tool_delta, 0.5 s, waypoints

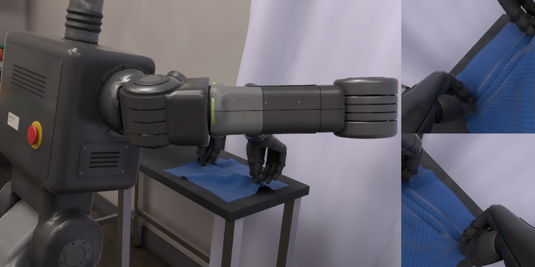R 167 410 1064, 0 100 0, 60 0 80, 0, tips 16 37 123, 21 50 125, 5 49 124, -12 47 122, -28 49 109. L 39 426 1195, -3 100 2, -88 -1 -48, 0, tips 16 -46 125, 21 -60 125, 3 -52 127, -13 -49 122, -27 -51 109. Base. Camera 445, 2 28 96, 100 -7 0

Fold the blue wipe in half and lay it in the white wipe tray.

R500500500t501511496i499490496m500499499l500500500 L500499490500500500500t500483494i499505498m501509496r500500500l500500500 B500500500
